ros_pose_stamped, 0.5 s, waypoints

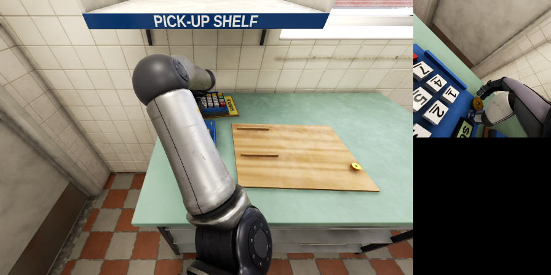R 379 -512 40, 0 0 -100, 97 26 0, 33, tips 13 16 104, 20 62 105, 6 62 105, -8 34 55. Base. Head -67 45. Camera 82 -77 459, 28 -65 -70, -92 -39 0
pose: {position: {x: 0.3788, y: -0.5123, z: 0.0403}, orientation: {x: 0.608, y: 0.794, z: -0.002, w: 0.001}}
gripper: {position: 0.0329}
thumb: {thumb_x: 0.0127, thumb_y: 0.0165, thumb_z: 0.1044}
index: {index_x: 0.0196, index_y: 0.0619, index_z: 0.1049}
middle: {middle_x: 0.0055, middle_y: 0.0620, middle_z: 0.1052}
ring: {ring_x: -0.0085, ring_y: 0.0337, ring_z: 0.0553}
base: {forward: 0.0000, left: 0.0000, turn_left: 0.000}
head: {pan: -1.168, tilt: 0.778}

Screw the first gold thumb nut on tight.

pose: {position: {x: 0.3780, y: -0.5129, z: 0.0404}, orientation: {x: 0.349, y: 0.937, z: -0.002, w: 0.001}}
gripper: {position: 0.0327}
thumb: {thumb_x: 0.0129, thumb_y: 0.0162, thumb_z: 0.1044}
index: {index_x: 0.0196, index_y: 0.0613, index_z: 0.1049}
middle: {middle_x: 0.0056, middle_y: 0.0622, middle_z: 0.1051}
ring: {ring_x: -0.0085, ring_y: 0.0338, ring_z: 0.0548}
base: {forward: -0.0001, left: 0.0000, turn_left: 0.000}
